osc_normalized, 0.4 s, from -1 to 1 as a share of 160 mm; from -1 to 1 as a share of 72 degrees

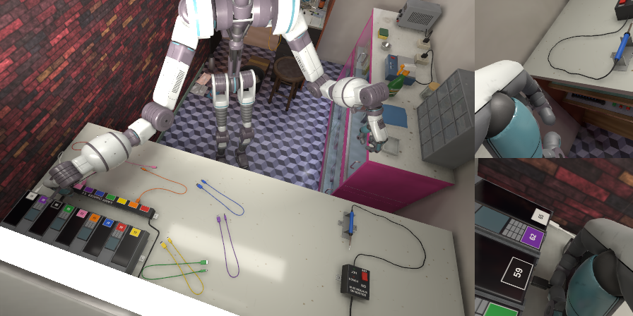R 521 -908 56, 9 -7 -99, -60 -80 0, 0, tips 24 49 134, 28 66 136, 9 54 93. L 621 482 202, 0 1 -100, -94 -34 -1, 2, tips 24 -42 133, 27 -75 135, 9 -54 93. Base. Camera 1068 -282 1102, -48 15 -86, 22 97 5

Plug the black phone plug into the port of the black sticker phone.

[0.042, -0.014, -0.006, 0.000, 0.000, 0.000, 1.00, 0.016, 0.075, -0.046, 0.014, -0.068, -0.049, 0.000, -0.005, -0.028, 0.000, 0.000, 0.000, 0.000, 0.000, 0.000, 0.96, 0.000, 0.000, 0.000, 0.000, 0.000, 0.000, 0.000, 0.000, 0.000, 0.000, 0.000, 0.000]
